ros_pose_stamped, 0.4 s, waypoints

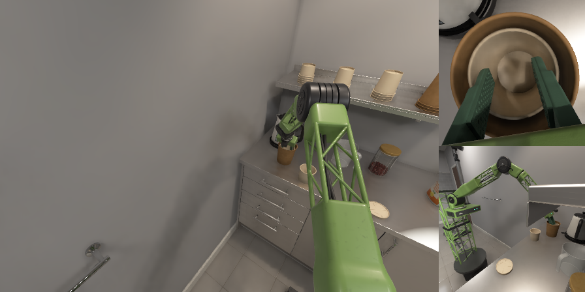R 1124 212 105, 48 -13 -87, -26 -97 0, 45. Camera 21 228 878, 74 30 -60, 38 -93 0
pose: {position: {x: 1.1242, y: 0.2117, z: 0.1049}, orientation: {x: 0.958, y: -0.125, z: 0.256, w: 0.034}}
gripper: {position: 0.0452}

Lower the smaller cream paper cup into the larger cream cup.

pose: {position: {x: 1.1230, y: 0.2101, z: 0.1340}, orientation: {x: 0.958, y: -0.125, z: 0.256, w: 0.033}}
